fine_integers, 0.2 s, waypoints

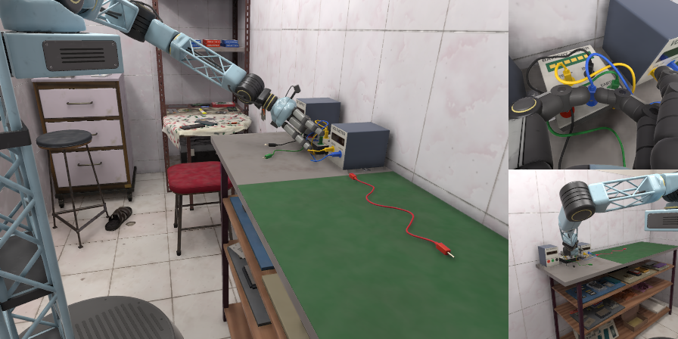R 817 -127 914, 54 -69 -49, -78 -62 1, 4, tips 0 -16 158, 30 95 177, 0 11 160, -30 106 172. Camera -100 -922 1242, 58 72 -37, 78 -62 2
81741,-12682,91366,21463,-10267,12504,442,0,-1637,15756,3034,9486,17669,0,1136,16030,-3034,10554,17191

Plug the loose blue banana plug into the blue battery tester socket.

81745,-12690,90966,21446,-10307,12362,0,0,-347,14961,3034,9563,17621,0,-1065,14633,-3034,10704,17073
